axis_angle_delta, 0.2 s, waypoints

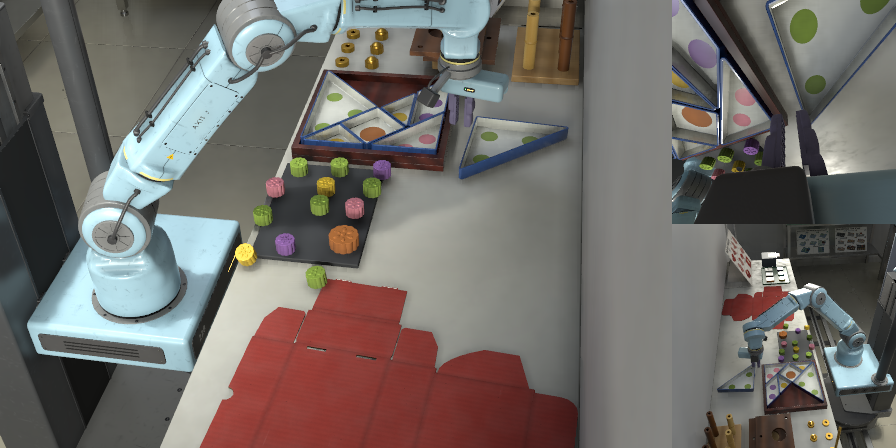R 588 231 80, 0 0 -100, 97 -23 0, 13. Camera 694 -1077 942, -19 75 -64, 98 20 -6

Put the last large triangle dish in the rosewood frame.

position: 3.9 -0.1 0.0; rotation: 0.00 0.00 -1.00 16.0
